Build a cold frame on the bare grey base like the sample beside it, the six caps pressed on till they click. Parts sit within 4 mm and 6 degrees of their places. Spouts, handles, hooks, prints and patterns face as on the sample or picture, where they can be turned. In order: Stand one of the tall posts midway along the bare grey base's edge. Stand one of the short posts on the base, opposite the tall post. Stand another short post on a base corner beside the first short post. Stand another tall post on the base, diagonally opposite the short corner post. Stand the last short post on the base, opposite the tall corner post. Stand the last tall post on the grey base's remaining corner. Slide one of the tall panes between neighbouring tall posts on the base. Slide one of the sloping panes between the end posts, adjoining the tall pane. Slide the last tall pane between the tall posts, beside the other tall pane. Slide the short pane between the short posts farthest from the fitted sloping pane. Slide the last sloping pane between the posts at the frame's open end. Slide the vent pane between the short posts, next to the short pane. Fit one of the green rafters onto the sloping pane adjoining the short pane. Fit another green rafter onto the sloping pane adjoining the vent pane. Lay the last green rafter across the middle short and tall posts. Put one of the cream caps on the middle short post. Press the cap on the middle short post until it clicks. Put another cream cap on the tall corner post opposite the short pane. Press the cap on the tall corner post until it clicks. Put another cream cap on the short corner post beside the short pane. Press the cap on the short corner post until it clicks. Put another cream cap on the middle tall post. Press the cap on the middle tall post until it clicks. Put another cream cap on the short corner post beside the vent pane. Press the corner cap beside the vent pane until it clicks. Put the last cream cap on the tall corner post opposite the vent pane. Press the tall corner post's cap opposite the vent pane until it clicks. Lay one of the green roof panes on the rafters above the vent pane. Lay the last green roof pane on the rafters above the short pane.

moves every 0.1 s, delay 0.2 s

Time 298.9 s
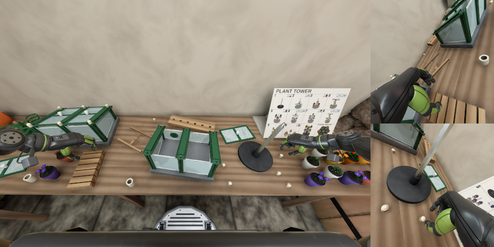C550 R632647326500600500430500572015t515525624i515567626m506544574r490540566l479539559e628560253 L386627316500600500433500426052t515486624i524420626m506420625r490460566l478461559e363552231 E500549

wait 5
R500503498
R500508498501501499500
R500513499e499510502
R500515498e498513502
R501515498
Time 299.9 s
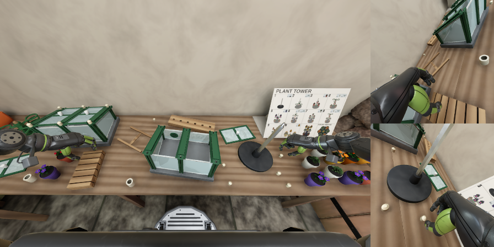C550 R632650326500600500431500572015t515525624i515567626m506544574r490540566l479539559e628562253 L386627316500600500433500426052t515486624i524420626m506420625r490460566l478461559e363552231 E500549

R500512500
R500509500
R500507499
hold
hold
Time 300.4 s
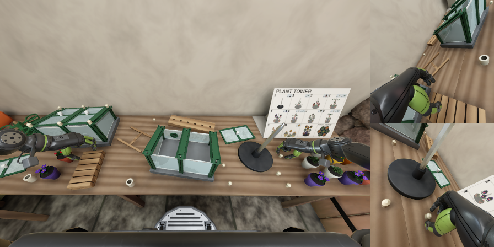C550 R632658326500600500431500572015t515525624i515567626m506544574r490540566l479539559e626566255 L386627316500600499433500426052t515486624i524420626m506420625r490460566l478461559e363552231 E500549

hold
Rt500506500i500495500
hold
Ri500494500
Rt500504500i500494500
Rt500504500i500494500
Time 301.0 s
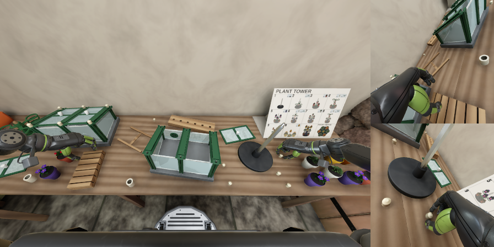C550 R632658326500600501431500572008t515530624i515563626m506544574r490540566l479539559e626566255 L386627316500600500433500426052t515486624i524420626m506420625r490460566l478461559e363552231 E500549

Rt500504500i501494500
Rt501503499i501496498
Rt501508497i501492496m500500498r500500498l500500498
Rt501512496i502489495m500500497r500500497
Rl500500497
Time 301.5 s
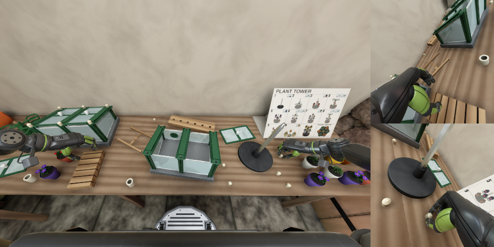C550 R632658326500600501431500572005t515532625i516559626m506544574r490540566l479539559e626566255 L386627316500600500433500426052t515486624i524420626m506420625r490460566l478461559e363552231 E500549

Rm500500497r500500497
Rm500500497r500500497l501500498
Rm500500497l501501498
Rm500500497r500500497l501501498
Ri501490497m500500497l500500498
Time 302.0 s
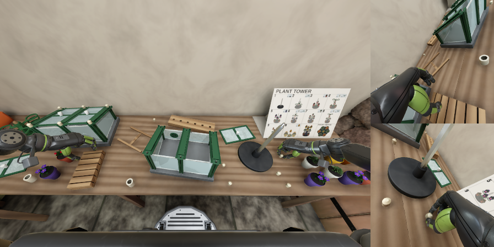C550 R632658326500600501431500572003t515533624i516558625m506544569r490540561l479540555e626566255 L386627316500600500433500426052t515486624i524420626m506420625r490460566l478461559e363552231 E500549

R500496500e501503497 Lt500489500i500511500m500512500
R500490500t502511497m500500497r499501497l500500498e502499493 Lt500496500i500502500m500502500l501500500
R500479499500499500500e504492489 Lt500497500i500504500m500504500
R499467499500498500500e506485487 Lt500497500i500505500m500505500
R499458499500497500500m500501498r500501499l500501499 Li500506500m500506500
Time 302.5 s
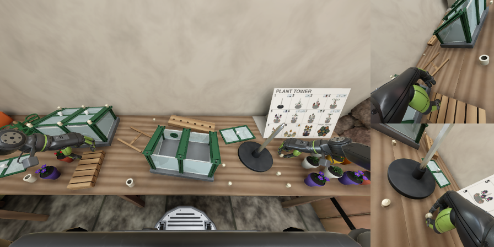C550 R632654326500600500430500572003t515533624i516559625m507544565r490541557l479540552e627565252 L386627316500600500433500426042t515481624i524425626m506424626r490460566l479461559e362552231 E500549

R500451499500496500500 Li500505500m500505500
R500446499500495500500 L500499499t500499500m500501500
R499445499500495500500t501511497m500500499r500502499l500501499 Lt500496499i500503499m500503499r500500499
R499445499500496501500 Lt500497500i500500499m500501500r500499500
R500446499499496501500 Lt500497499i500502499m500502499r500500499
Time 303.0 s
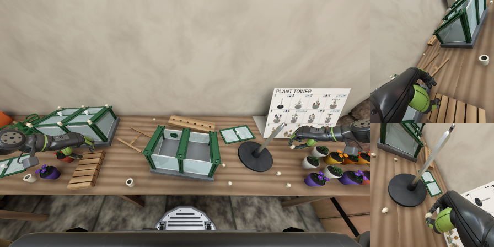C550 R632627326501600501425500566004t515533624i516559625m507545563r490542556l478541551e630556244 L386627316500600500433500426031t515477624i524432626m506431625r490460566l479461559e363552231 E500549

R500446499499496500500 Lt501494499i500503500m500503499r500500498l500500498
R499446500500496500500 Lt500500501i500499500m500499500r500501500l500500501
R500446499500495500500 Li500498501r500500501
R500446499500495500500
R497446500500496501500 Lt500501500
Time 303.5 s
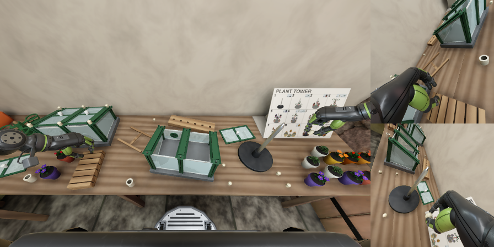C550 R632597326500600501420500560004t515533624i516559625m507545563r490543556l478542551e630552243 L386627316500600500433500426027t515474624i524432625m506432625r490460566l479461559e363552231 E500549

R494447500499495501500e497489515 Le500501500
R485453502499494500500
R472463504500494500500
R460480505500494500500
R452496507500495500500
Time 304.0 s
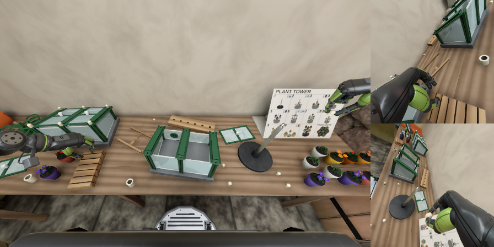C550 R625572327500600500415500552004t515533624i516559625m507545563r490543556l478542551e629548250 L386628316500600500433500426029t515475624i524431626m506431625r490460566l479461560e362553231 E500549

R449508508500495500500
R449514507500495500500
R450517507500496501500e498501506
R450518507500496501500e497501508
R450517507500496501500e496501512
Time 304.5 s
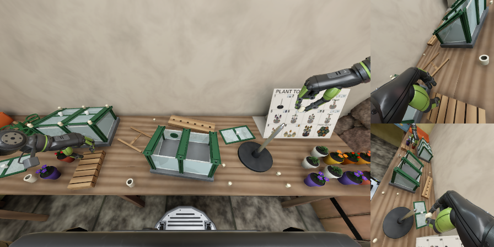C550 R598576332500600500410500544004t515533624i516559625m507545563r490543556l478542551e628549253 L386628316500600500433500426029t515475624i524431626m506431625r490460566l479461560e363553231 E500549

R450517506500496500500
R450516507500496500500
R450517507500496501500
R450517507501496501500
R451517507501496501500
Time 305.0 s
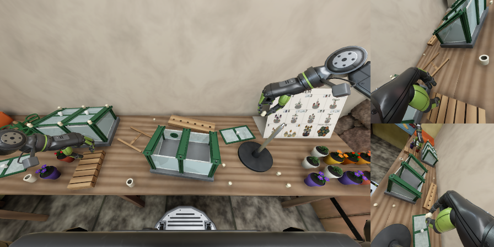C550 R570586336500600500407500537004t515533624i516559625m507545563r490543556l478542551e625550263 L386627316500600500433500426029t515475624i524431626m506431625r490460566l479461560e363553231 E500549

R451517507500496500500e485503528
R451517507500496500500e482502530
R451516507500496501500e479503530
R450517506500496501500e476506530
R451516506501496500500e473507530
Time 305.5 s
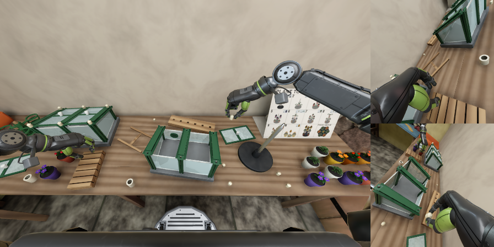C550 R542595341500600499404500529004t515533624i516559625m507545563r490543556l478542551e615552280 L386627316500600499433499426029t515475624i524431626m506431625r490460566l479461560e363553230 E500549

R451517507501496500500e470507530
R451517507500496501500e467506529
R451518506500496501500
R454519506501496501500
R459521505501496501500
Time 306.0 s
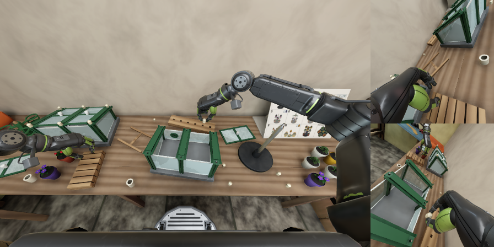C550 R515606345500600499402500521004t515533624i516559625m507545563r490543556l478542551e598556296 L386628316500600499433500426029t515475624i524431626m506431625r490460566l479461560e363553230 E500549

R470520504501497500500
R483516502500498500500
R494510500
hold
hold
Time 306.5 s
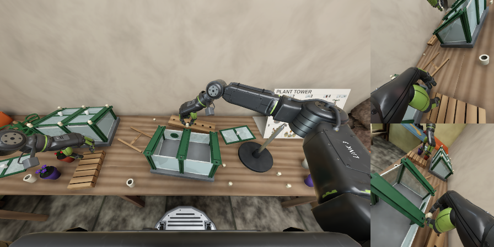C550 R500616348500600499401500516004t515533624i516559625m507545563r490543556l478542551e587562303 L386628316500600499433500426029t515475624i524431626m506431625r490460566l479461560e363553230 E500549

R501499499
hold
hold
hold
hold
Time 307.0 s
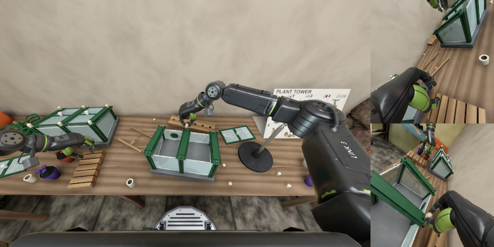C550 R500616348500600500401500516004t515533624i516559625m507545563r490543556l478542551e586562303 L386628316500600500433500426029t515475624i524431626m506431625r490460566l479461560e363553230 E500549

hold
hold
hold
R502499499
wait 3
R501502499501500500500
R501506499502500500500e500501500
R502509500502500500500e500501500
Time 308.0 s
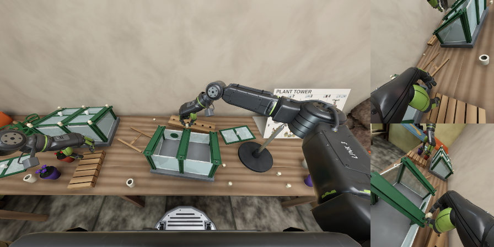C550 R501616348500600500401500516004t515533624i516559625m507545563r490543556l478542551e587563302 L386628316500600500433500426029t515475624i524431626m506431625r490460566l479461560e363553230 E500549

R501509500502500500500
R501509500
R501508499
R501506499
R501504499t500511497
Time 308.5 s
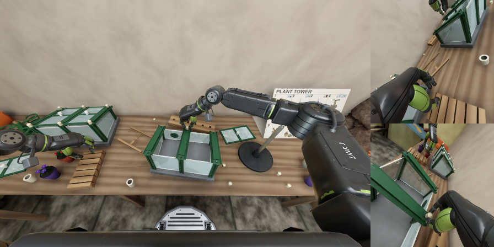C550 R501622348500600502401500516004t515533624i516559625m507545563r490543556l478542551e587564302 L386627316500600500433500426029t515475624i524431626m506431625r490460566l479461560e363553230 E500549

R501503499
hold
hold
hold
Rt500505498i501495498
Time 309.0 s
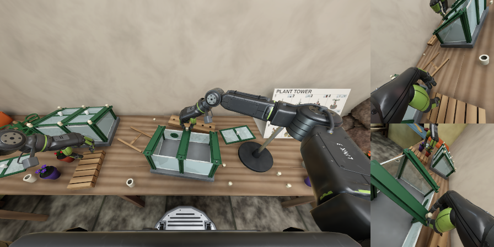C550 R501623348500600502401500516004t515533624i516559625m507545563r490543556l478542551e586565302 L386627316500600500433500426029t515475624i524431626m506431625r490460566l479461560e363553230 E500549

Rt501500500i500499500
Rt500498500i500502500
Rt500496500i499504500
Rt500496500i500504500
Ri500504500m500500501
Ri500503500m500500502r500499502l500499501
Rm500499507r500498506l501498505
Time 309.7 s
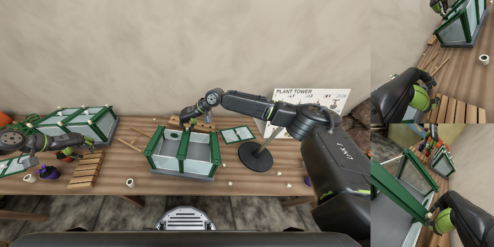C550 R501623348500600502401500516011t515528624i515564626m507545563r490543556l478542551e586565302 L386627316500600500433500426029t515475624i524431626m506431625r490460566l479461560e363553230 E500549

Rm500499505r500498504l500498504
Rm500499507r500498507l501498506
R501497499m500500505
R501494499m500500505r500499505l501499504
R501491499
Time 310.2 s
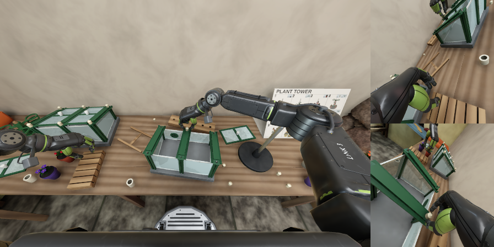C550 R501623348500600502401500516012t515528624i515566626m507543571r490540564l479539557e586565302 L386627316500600500433500426029t515475624i524431626m506431625r490460566l479461560e363553230 E500549

R501491499l500500501
R501493499
hold
hold
hold
